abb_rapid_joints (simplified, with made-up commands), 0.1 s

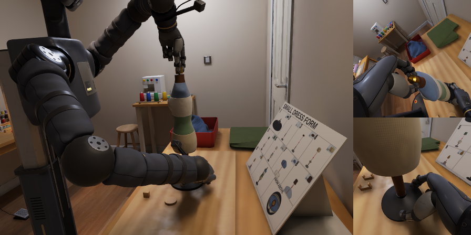R joints 44 47 -77 87 122 -34 -30, 458 -98 834, -37 54 -76, 76 64 9, 70, tips 20 4 124, 24 88 126, 8 90 124, -10 41 65, -21 40 58. L joints 128 -14 -105 72 116 -115 151, 441 -75 1228, 0 0 -100, -24 -97 0, 17, tips 16 -32 124, 24 -63 125, 6 -64 125, -10 -40 62, -21 -39 56. Torso joints 762. Base. Camera 394 -878 1270, 3 97 -25, 100 -5 -8
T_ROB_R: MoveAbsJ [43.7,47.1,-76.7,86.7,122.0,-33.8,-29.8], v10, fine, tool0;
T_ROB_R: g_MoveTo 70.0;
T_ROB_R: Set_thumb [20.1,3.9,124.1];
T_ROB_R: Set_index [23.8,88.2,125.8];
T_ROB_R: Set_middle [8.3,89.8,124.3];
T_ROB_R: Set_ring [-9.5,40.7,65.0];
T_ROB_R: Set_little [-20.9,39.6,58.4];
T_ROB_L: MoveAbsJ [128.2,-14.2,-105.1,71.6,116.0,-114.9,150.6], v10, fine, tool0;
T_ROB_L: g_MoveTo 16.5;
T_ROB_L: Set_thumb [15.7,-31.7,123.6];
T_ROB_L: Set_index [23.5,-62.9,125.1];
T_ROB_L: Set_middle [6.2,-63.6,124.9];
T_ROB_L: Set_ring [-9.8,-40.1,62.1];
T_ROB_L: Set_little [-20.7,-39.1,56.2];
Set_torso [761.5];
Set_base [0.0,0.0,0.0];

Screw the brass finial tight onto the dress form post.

T_ROB_R: MoveAbsJ [42.9,46.6,-76.9,85.9,122.0,-33.4,-30.6], v60, fine, tool0;
T_ROB_R: g_MoveTo 68.2;
T_ROB_R: Set_thumb [15.5,6.2,124.4];
T_ROB_R: Set_index [23.7,87.9,125.8];
T_ROB_R: Set_middle [6.1,88.3,125.7];
T_ROB_R: Set_ring [-9.6,40.7,65.2];
T_ROB_R: Set_little [-21.0,39.7,58.0];
T_ROB_L: MoveAbsJ [126.9,-7.8,-98.8,84.3,102.6,-109.0,134.7], v600, fine, tool0;
T_ROB_L: g_MoveTo 1.8;
T_ROB_L: Set_thumb [16.2,-40.9,120.7];
T_ROB_L: Set_index [22.7,-57.5,123.7];
T_ROB_L: Set_middle [6.1,-58.4,122.9];
T_ROB_L: Set_ring [-9.8,-40.1,59.1];
T_ROB_L: Set_little [-20.2,-39.9,54.7];
Set_base [-0.1,0.0,0.0];
